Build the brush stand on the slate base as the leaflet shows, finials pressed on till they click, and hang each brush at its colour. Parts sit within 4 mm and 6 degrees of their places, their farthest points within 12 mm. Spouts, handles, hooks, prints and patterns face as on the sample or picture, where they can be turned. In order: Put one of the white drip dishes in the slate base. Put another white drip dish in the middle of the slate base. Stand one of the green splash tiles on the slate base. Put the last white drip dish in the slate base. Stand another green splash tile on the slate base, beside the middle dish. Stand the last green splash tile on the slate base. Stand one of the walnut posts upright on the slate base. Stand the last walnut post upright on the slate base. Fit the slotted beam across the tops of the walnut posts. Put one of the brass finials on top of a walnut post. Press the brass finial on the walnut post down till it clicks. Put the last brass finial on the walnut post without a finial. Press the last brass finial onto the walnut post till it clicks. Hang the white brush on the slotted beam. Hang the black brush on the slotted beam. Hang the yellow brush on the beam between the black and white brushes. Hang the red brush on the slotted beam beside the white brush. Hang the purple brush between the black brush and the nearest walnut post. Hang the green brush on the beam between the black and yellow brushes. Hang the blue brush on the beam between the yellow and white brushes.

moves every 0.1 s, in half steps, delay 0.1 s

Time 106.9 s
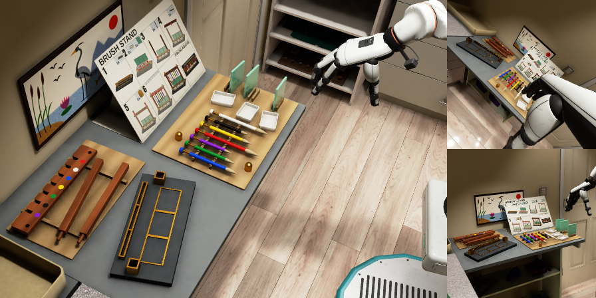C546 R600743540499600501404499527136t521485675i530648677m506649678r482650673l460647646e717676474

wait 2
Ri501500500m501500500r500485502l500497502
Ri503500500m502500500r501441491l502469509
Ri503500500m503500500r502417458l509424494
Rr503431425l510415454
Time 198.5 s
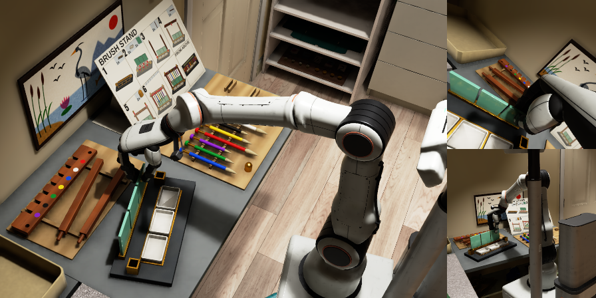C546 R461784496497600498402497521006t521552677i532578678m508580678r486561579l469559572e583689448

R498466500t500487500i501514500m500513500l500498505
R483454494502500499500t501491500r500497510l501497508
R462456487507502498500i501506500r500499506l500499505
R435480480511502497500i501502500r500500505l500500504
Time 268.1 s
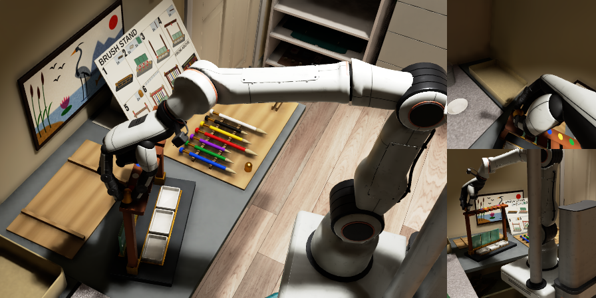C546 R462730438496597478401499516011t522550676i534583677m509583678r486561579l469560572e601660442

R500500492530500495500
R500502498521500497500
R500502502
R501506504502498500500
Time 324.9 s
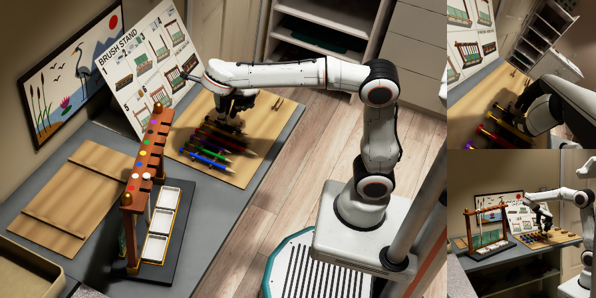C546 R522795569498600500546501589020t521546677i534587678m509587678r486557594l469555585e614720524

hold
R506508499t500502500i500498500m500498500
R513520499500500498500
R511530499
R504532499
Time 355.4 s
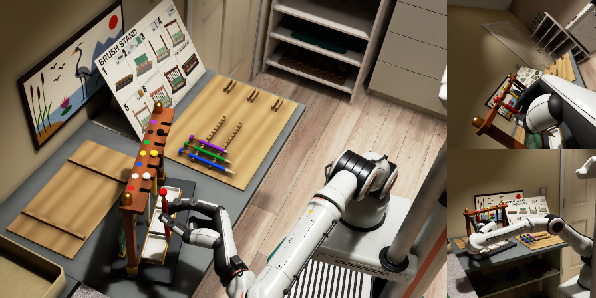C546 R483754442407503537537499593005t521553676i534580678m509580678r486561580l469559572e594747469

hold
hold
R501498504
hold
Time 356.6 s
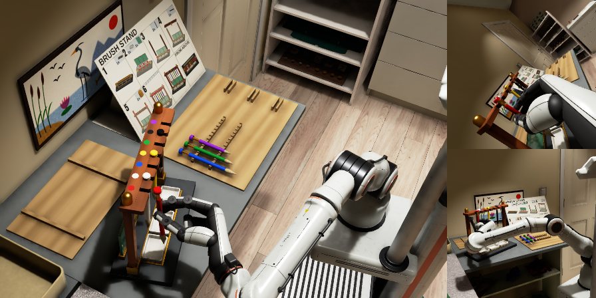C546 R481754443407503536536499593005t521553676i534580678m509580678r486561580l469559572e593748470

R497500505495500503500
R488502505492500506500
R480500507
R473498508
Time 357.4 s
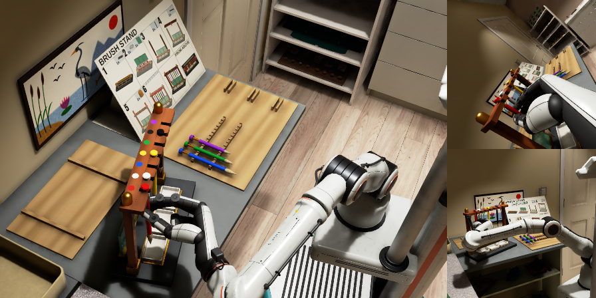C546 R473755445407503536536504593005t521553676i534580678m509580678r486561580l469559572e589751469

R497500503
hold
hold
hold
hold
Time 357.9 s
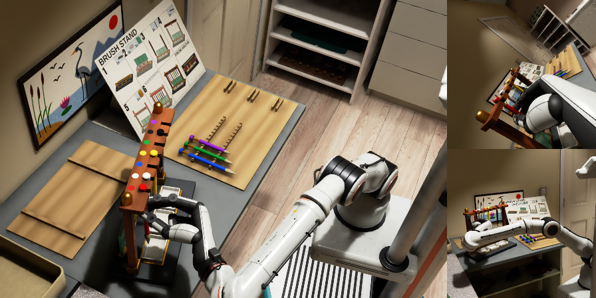C546 R472755445406502535535503593005t521553676i534580678m509580678r486561580l469559572e588752469

R504500501t503523492i497488495m499489495
Rt501508498i499496499m500496499
R501500502t500499500i500501500m500501500
Rt500499500m500501500
R501498502t500499500i500502500m500502500
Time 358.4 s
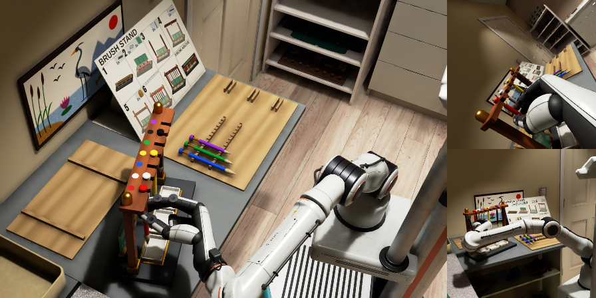C546 R472755445406502535535503593009t521551677i534581678m509582678r486561580l469559572e588752469

Rt500499500i500502500m500502500
Rt500495499i500507499m500506499r500499502l500499502
R506498501i500505500r500500505
R516498500t500496500m500503500r500498505l501497507
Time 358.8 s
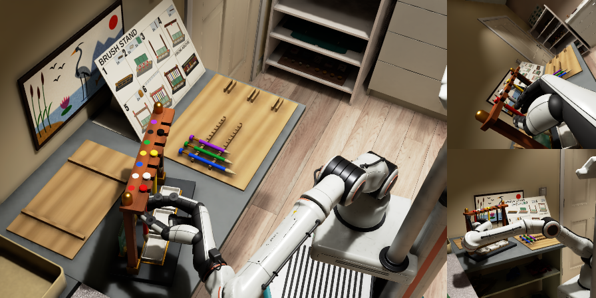C546 R472755445406502535535503593016t521548676i534585678m509586678r486560581l469559573e588752469

R531498501r500497509l501498504
R545500519496500493500l501497505
R550506541490498483500r500501505l501498504
R541510566483498475500r500500503
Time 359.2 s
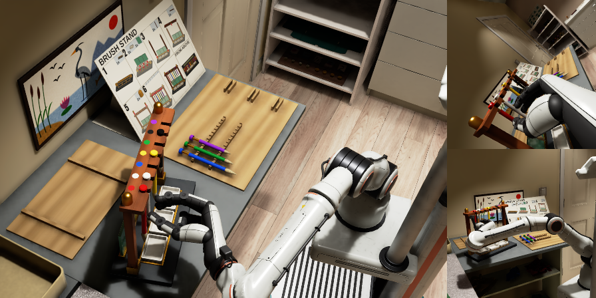C546 R479756447406506535535504594021t521545677i534587678m509588678r486557590l469555580e592747471

R531514582480498470500r500500503l501500503
R526516589481498469500
R526516587481498467500r500499501
R526516587480496466500l500501501
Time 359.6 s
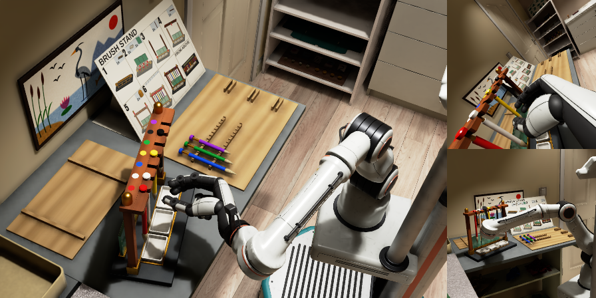C546 R486761464409530530534509594021t521545677i534587678m509588678r486558593l470554583e602732486

R526514589479496468500l500501501
R526514589479498468500
R524516586481498467500
R522518588481498467500
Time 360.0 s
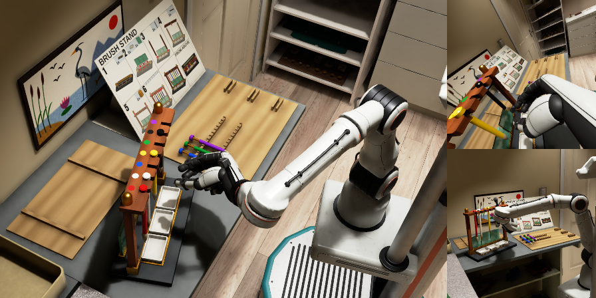C546 R492767482418554520533516593021t521545677i534587678m509587678r486557594l470555584e612723502

R523518590481498469500
R524516588481496469500
R523516590481496469500
R521518590481498469500
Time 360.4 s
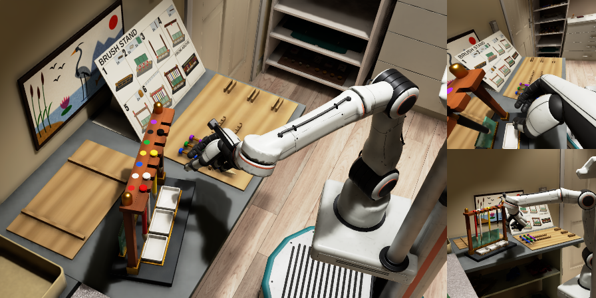C546 R498772501433574508534522591021t521545677i534587678m509587678r486557594l470555584e621719514

R521520590481498469500
R520520587481498469500
R519520589483496469500
R521522590483496469500
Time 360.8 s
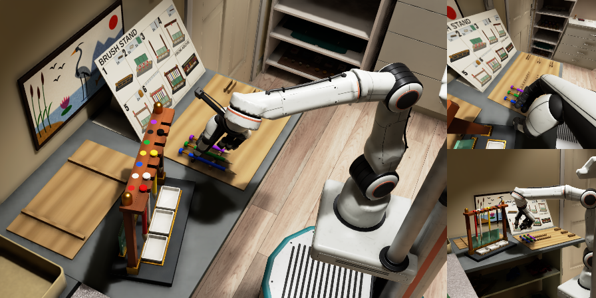C546 R503778519452588493538527589021t521545677i534587678m509587678r486557594l470555584e625718519

R521522590483498469500
R519524589483496469500
R516530584482496471500
R516542570487498476500
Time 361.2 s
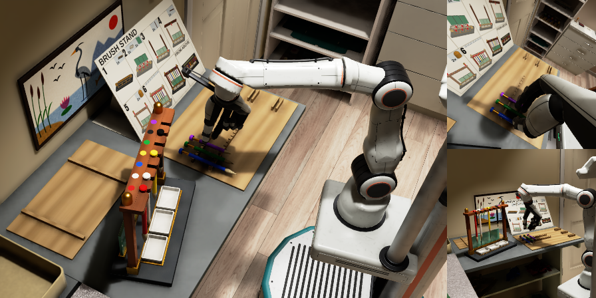C546 R508783538474594478541531586021t521545677i534587678m509587678r486557594l470555584e620719521

R512550552492498482500
R508544527496498491500
R504532509
R502514500
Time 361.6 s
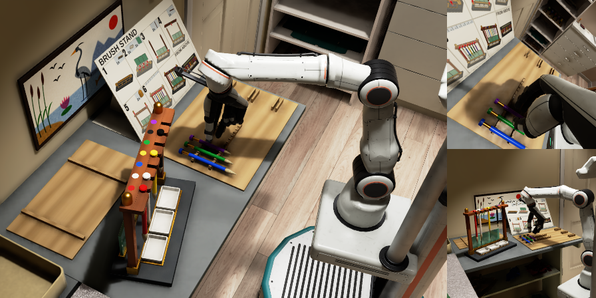C546 R511793547485595471543533584021t521545677i534587678m509587678r486557594l470555584e613720524

hold
hold
R502500499
hold
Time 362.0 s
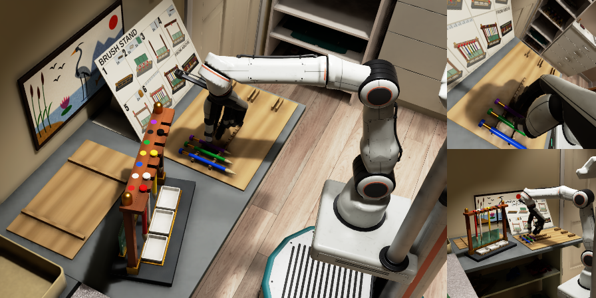C546 R511795547485595472543532584021t521545677i534587678m509587678r486557594l470555584e613720524

R502498500
hold
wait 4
R502500499
hold
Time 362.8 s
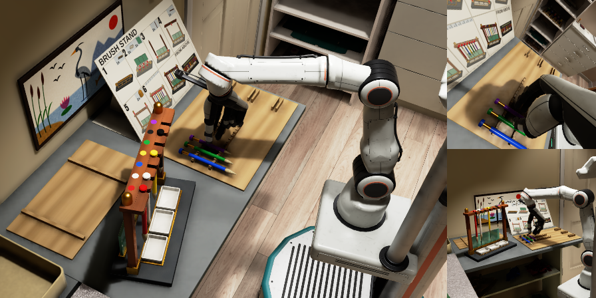C546 R511795547485595472543532584021t521545677i534587678m509587678r486557594l470555584e614720524

hold
hold
R506508501500502500500t501502500i499498500m500499500
R510520502t501508498i499495499m499497499r500501498l500500498
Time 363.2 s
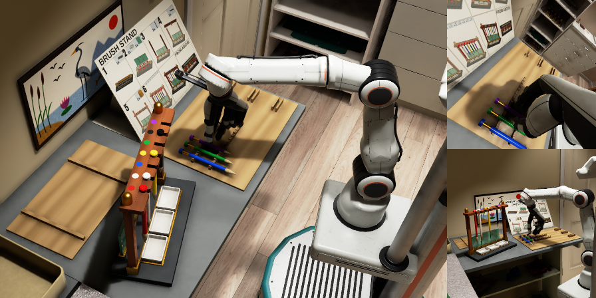C546 R511795547484595472543532584021t521545677i534587678m509587678r486557594l470555584e614720524

R508530502t501503499i500497499m500499499r499500500l501500500
R506534501t501507498i500496499m500496499r500500498l500500498
R502530500t500498500i500501500m500500501r500500501l500500501
R502522500t500503500i500498500m500498500r500500499l500500499
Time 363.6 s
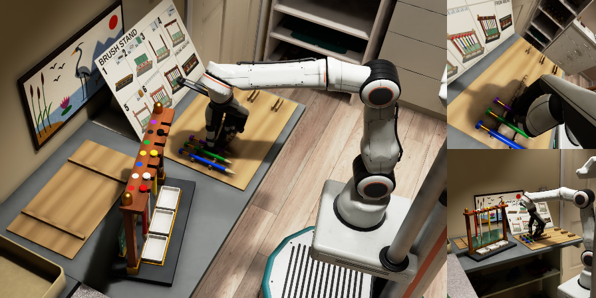C546 R512802547484595472544532584010t522552675i533583677m509584677r486557592l470555583e614720524

Rt499496502i500502501m500501501r500500502l501500502
R502502500
Rt499496501i500502500
hold
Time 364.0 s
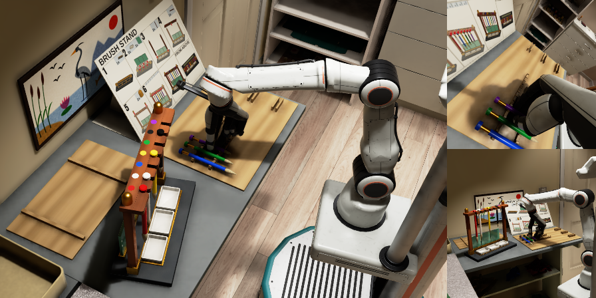C546 R512804547484595472544532584015t521549677i533584678m509585678r486557594l470555585e614720524

Rt500499500
hold
hold
Rt500505500i500496500m500495500
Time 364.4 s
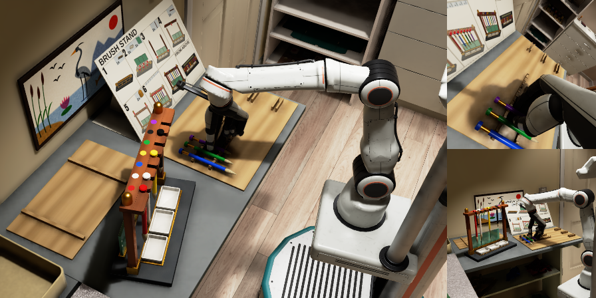C546 R512804547484595472544532584016t521548677i533585678m509585678r486557594l470555585e614720524

hold
Rt500505500i500495500m500494500
Rt500501500i500499500m500499500
R502498500t501511496i499495498m499494497r500500498l500500498
Rt502523491i498490496m499489494r500500496l500500496
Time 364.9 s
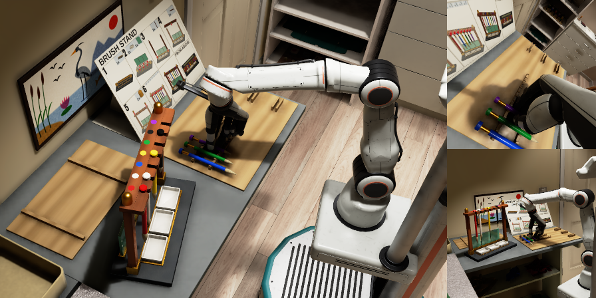C546 R512804547484595472544532584009t521551677i534581678m509581679r486557594l470555585e614720524

Rt503531487i497486494m499485492r500500496l501500496
Rr500500496l501501496
R502490500t503529489r500500496l501501496
R502476500r500500496
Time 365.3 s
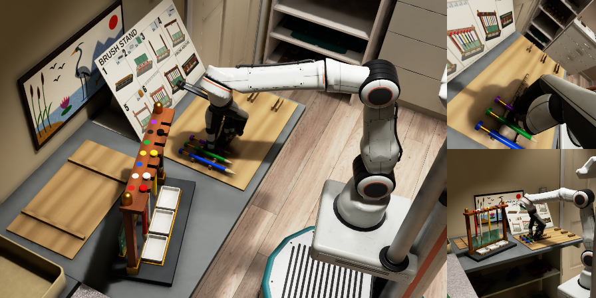C546 R512804547484595472544532584005t521554676i533581677m509580678r486557590l470556580e614720524

R502454499504500501500r500501496l500501497
R502432492505502505500i498486495r500501496l500501497
R501428478509502513500
R499444463518504521500r499501496l500501497
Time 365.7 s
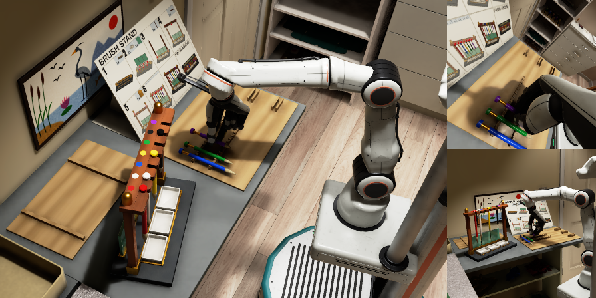C546 R512795546483595474544531584005t521554676i533581678m509580678r486558584l470557576e616720523

R499462452522504528500
R500468449521504530500
R500468451521504530500r500502499l500501499
R497468452521506530500
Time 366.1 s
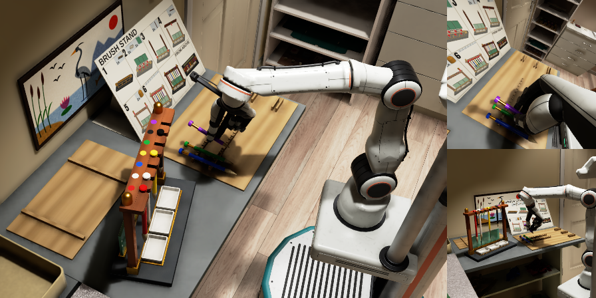C546 R511785537464593489541526587005t521554676i534581678m509580678r486558581l469558573e627718521

R497470452522506528500
R497470452522504528500r499502499
R497472452520504530500
R497472454520504530500
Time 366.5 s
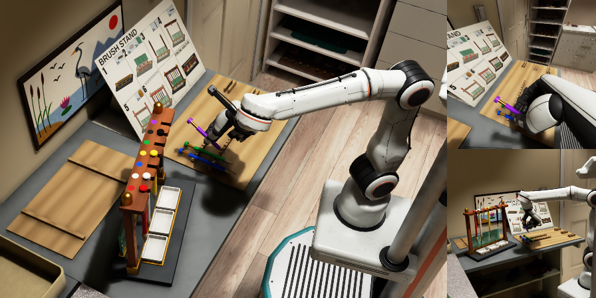C546 R509777527444583507540519590005t521554676i534581678m509580678r486560580l469559572e633718522

R497472452521504530500
R497474452522504528500
R495474452522504528500
R495474453521504530500
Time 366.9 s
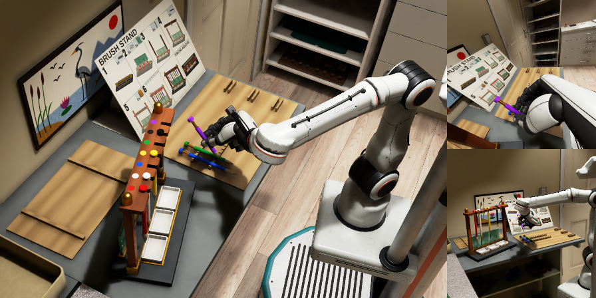C546 R507770517428566522539513591005t521554676i534580678m509580678r485561580l469559572e632718521

R495474455521504530500
R495474455521506530500
R493476455521506530500
R492476457522504528500
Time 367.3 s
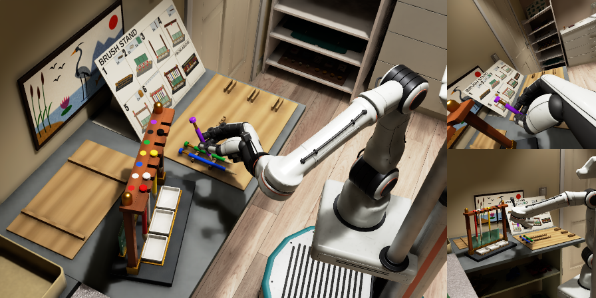C546 R505763507417544534541506591005t521554676i534580678m509580678r485561580l469559572e627718516

R492476457522504528500
R488476458523506530500
R473482469520506526500
R448490485514504518500
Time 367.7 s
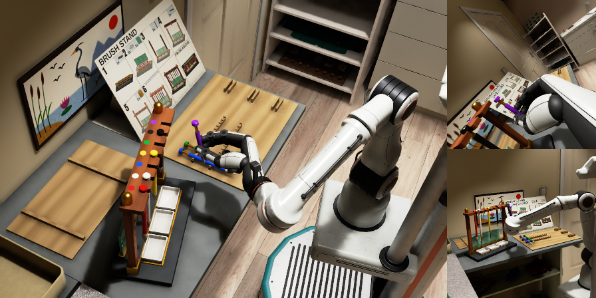C546 R503756497411518542543500590005t521554676i534580678m509580678r485561580l469559572e618721507

R440494500506502510500
R453498507503500505500
R475498508
R493500504
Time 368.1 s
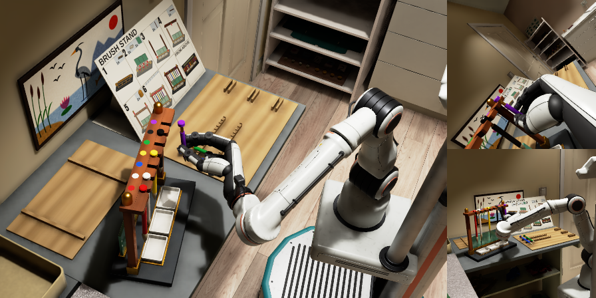C546 R492754495411507545545498589005t521554676i534580678m509580678r485561580l469559572e609724500

hold
hold
R501498504
hold
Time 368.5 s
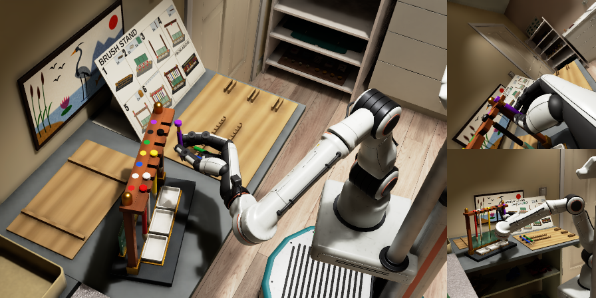C546 R490754495411507545545498589005t521554676i534580678m509580678r485561580l469559572e608724500

hold
hold
R495500503500498502500
R488502505501496502500
R480502505
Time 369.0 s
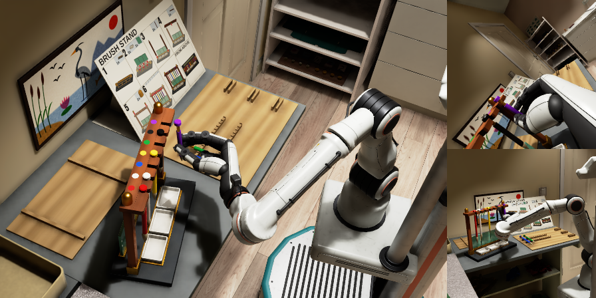C546 R490754496411507544544498590005t521554676i534580678m509580678r485561580l469559572e608724500

R474498506
R474498506
R478498505
R484500504
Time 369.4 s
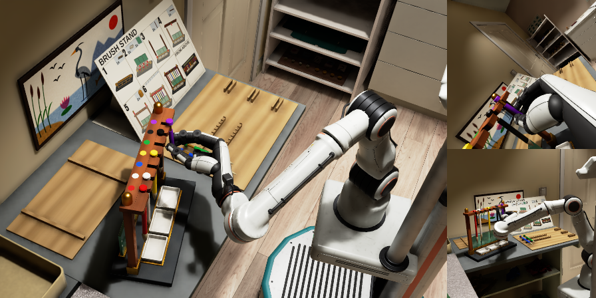C546 R484754497410506544543497590005t521554676i534581678m509580678r485561580l469559572e605726499

R491500502
R498502501
hold
hold
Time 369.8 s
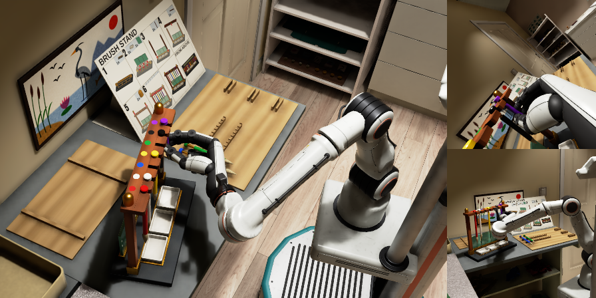C546 R482755497410506543543497590005t522554676i534581678m509580678r485561580l469559572e604726499

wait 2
R501500502t502521492i497489496m499489495
Rt501507498i499496499m500496499
Rt500499500i500501500m500501500
Rt500499500i501501500m500501500
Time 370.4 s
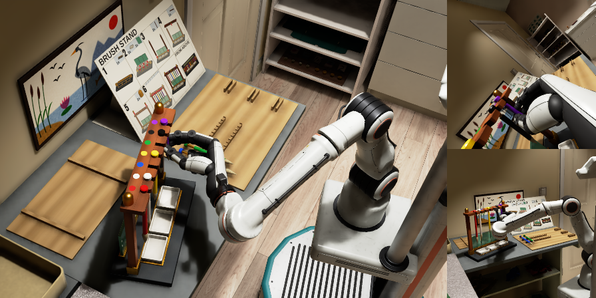C546 R482755497410506543543497590006t522553676i533581678m509581678r485561580l469559572e604726499

Rt500499500i500502500m500502500
Rt500498500i500502500m500502500
Rt500495500i500505500m500505500r500499502l500499502
R506498501t500495500i500504500r500500505l500500504
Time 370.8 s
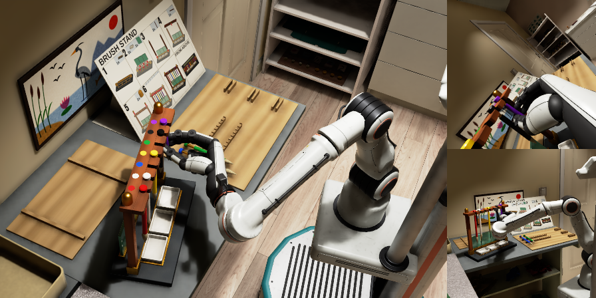C546 R482755497410506543543497590011t521551676i534583678m509583678r485561580l469559572e604726499

R519498498i500502500r500499506l500499505
R533498500498500500500r501495506l502497508
R543502509492498492500r500496506
R542510521486498482500r500499506l501499503
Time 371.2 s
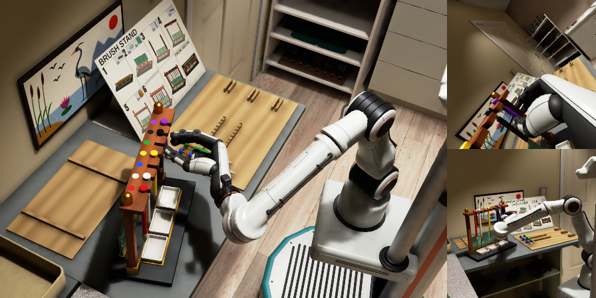C546 R485755497410506543543498590020t521546676i534587678m509587678r486559586l469557578e606725500

R533514533481496475500r500501505l500500503
R521516538479496470500r500500503
R517516541477496468500r500500502
R515518541477494468500
